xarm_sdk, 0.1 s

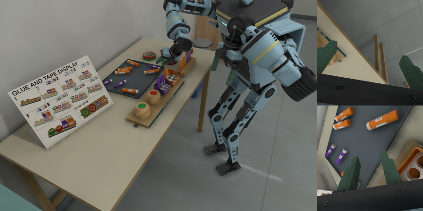R 503 -134 137, 46 -52 -72, -85 -3 -52, 36. L 394 341 307, 20 1 -98, 0 100 1, 110. Base. Camera 893 1046 833, -23 -74 -64, -95 32 -3
right.set_servo_cartesian([503.0, -134.0, 136.6, -143.9, -27.3, -106.3])
right.set_gripper_position(281)
left.set_servo_cartesian([394.2, 340.9, 306.5, 179.5, 11.5, 179.8])
left.set_gripper_position(850)
base.move(0.0, 0.0, 0.0)

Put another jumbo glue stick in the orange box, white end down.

right.set_servo_cartesian([508.4, -149.2, 132.9, -142.0, -21.1, -113.8])
left.set_servo_cartesian([394.1, 340.7, 306.8, 179.5, 11.4, 179.8])
base.move(0.0, 0.2, 0.0)
